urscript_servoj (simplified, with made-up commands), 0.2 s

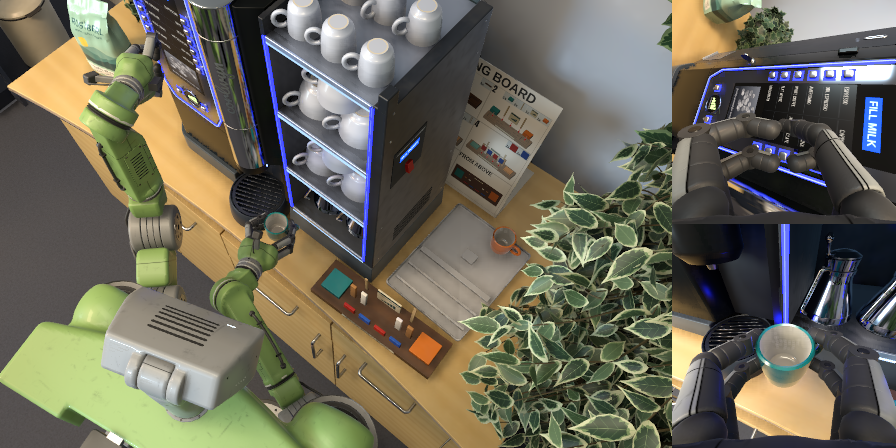R joints -62 1 25 86 104 80 -60, 506 199 129, 92 14 -36, 15 -99 1, 47, tips 19 -29 146, 18 34 147, -18 33 147, -18 -32 146. L joints 33 34 57 84 134 140 -60, 562 474 538, 83 39 -41, 40 9 91, 0, tips 0 0 147, 18 -11 108, -18 -11 108, -18 11 108. Torso joints 703. Base. Camera -19 -275 1493, 39 23 -89, 47 -88 -2
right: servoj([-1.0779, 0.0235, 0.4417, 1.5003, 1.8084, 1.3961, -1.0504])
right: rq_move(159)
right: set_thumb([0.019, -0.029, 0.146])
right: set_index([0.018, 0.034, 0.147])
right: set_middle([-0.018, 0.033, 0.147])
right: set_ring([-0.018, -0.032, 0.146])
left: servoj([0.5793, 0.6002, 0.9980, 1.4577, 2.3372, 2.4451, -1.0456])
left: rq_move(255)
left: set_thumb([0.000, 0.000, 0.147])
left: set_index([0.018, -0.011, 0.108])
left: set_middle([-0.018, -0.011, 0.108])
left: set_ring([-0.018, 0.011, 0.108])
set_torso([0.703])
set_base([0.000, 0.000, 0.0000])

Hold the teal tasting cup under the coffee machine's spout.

right: servoj([-1.1083, 0.1903, 0.3832, 1.3235, 1.7869, 1.3616, -0.9605])
right: rq_move(190)
right: set_thumb([0.018, -0.014, 0.142])
right: set_index([0.018, 0.009, 0.140])
right: set_middle([-0.018, 0.006, 0.139])
right: set_ring([-0.018, -0.005, 0.138])
left: set_index([0.018, -0.012, 0.109])
left: set_middle([-0.018, -0.012, 0.108])
left: set_ring([-0.018, 0.012, 0.108])
set_base([0.000, 0.000, -0.0003])
